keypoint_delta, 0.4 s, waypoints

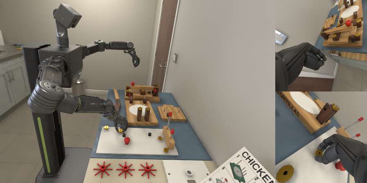R -45 585 738, 0 100 0, 94 0 34, 19, tips 12 22 105, 20 53 106, 5 54 105, -8 34 51, -17 33 46. L 12 399 1517, 0 100 -1, -80 0 61, 0, tips 11 -38 101, 21 -43 105, 3 -41 105, -11 -42 102, -23 -44 92. Base. Camera 1469, 4 41 91, 100 -10 0

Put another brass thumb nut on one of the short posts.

R510451529515501503488500493t501512497i499494498m500496499r500501497l500501497 L500500500t496505501i498501500m500502499r500500500l500500500 B500500500
